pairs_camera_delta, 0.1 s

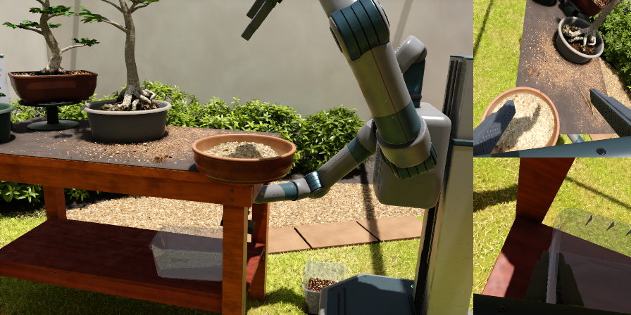R -34 391 1612, -27 91 -31, -96 -27 4, 12. L 37 -381 1194, -54 58 61, 12 -66 74, 128. Camera 1203, 2 -96 -27

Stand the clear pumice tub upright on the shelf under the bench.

R: position x=-1 y=+6 z=+3 rotation rx=+0.3 ry=+0.0 rz=+0.4 grip=-12 | L: position x=+0 y=+0 z=+0
